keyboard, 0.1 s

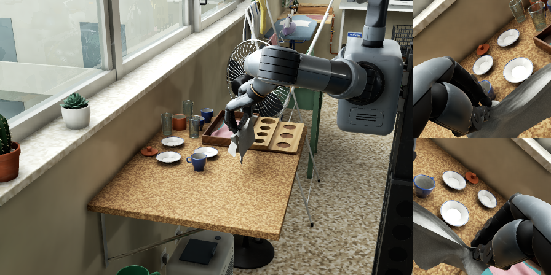R 155 621 1731, 0 100 -6, -98 1 21, 0, tips 15 41 124, 24 52 125, 6 52 125, -13 48 121. L 109 622 1572, 2 100 5, 94 0 -34, 0, tips 17 -45 120, 24 -57 124, 6 -55 124, -13 -52 121. Base. Camera 794, 0 39 92, 100 0 0

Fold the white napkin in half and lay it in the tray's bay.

R> d3 r1 w8 L> d3 r1 w10
